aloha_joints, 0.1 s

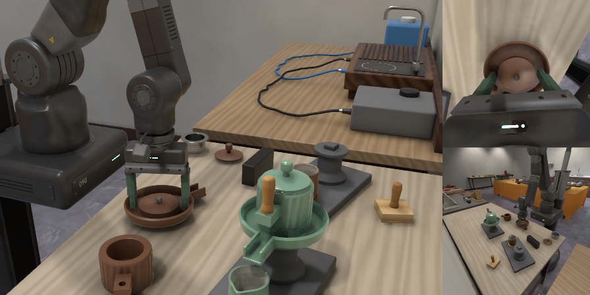R joints 3 42 123 0 14 72, 351 -80 831, 0 0 -100, -96 -27 0, 89. Torso joints 482. Base. Camera 740 -809 1310, -31 86 -40, 94 34 1
[0.048, 0.734, 2.155, -0.007, 0.249, 1.252, 0.81, 0.482, 0.000, 0.000, 0.000]

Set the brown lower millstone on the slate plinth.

[0.049, 0.735, 2.153, -0.007, 0.250, 1.251, 0.45, 0.482, 0.000, 0.000, 0.000]
